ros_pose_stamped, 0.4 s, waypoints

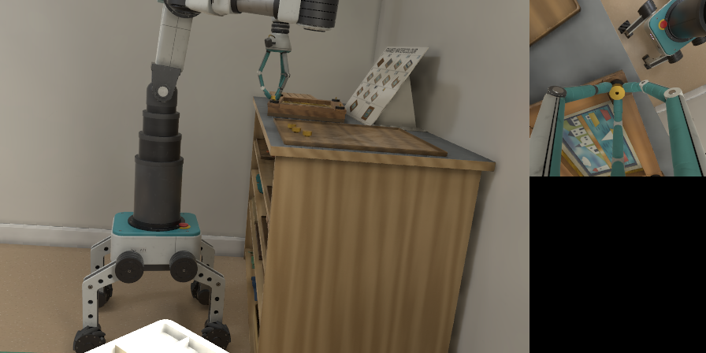R 368 -69 868, 0 0 -100, -36 93 0, 18, tips 0 -16 199, 13 8 199, -13 8 199. Base. Camera -66 -1784 1016, 23 94 -23, 97 -22 8
pose: {position: {x: 0.3683, y: -0.0690, z: 0.8676}, orientation: {x: -0.184, y: 0.983, z: 0.000, w: 0.000}}
gripper: {position: 0.0182}
thumb: {thumb_x: 0.0000, thumb_y: -0.0164, thumb_z: 0.1991}
index: {index_x: 0.0126, index_y: 0.0079, index_z: 0.1993}
middle: {middle_x: -0.0129, middle_y: 0.0081, middle_z: 0.1991}
base: {forward: 0.0000, left: 0.0000, turn_left: 0.000}

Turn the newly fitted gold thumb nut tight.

pose: {position: {x: 0.3686, y: -0.0693, z: 0.8686}, orientation: {x: -0.065, y: 0.998, z: 0.001, w: 0.000}}
gripper: {position: 0.0040}
thumb: {thumb_x: 0.0000, thumb_y: -0.0052, thumb_z: 0.1957}
index: {index_x: -0.0028, index_y: -0.0011, index_z: 0.1933}
middle: {middle_x: 0.0010, middle_y: -0.0021, middle_z: 0.1931}
base: {forward: 0.0001, left: 0.0001, turn_left: 0.000}
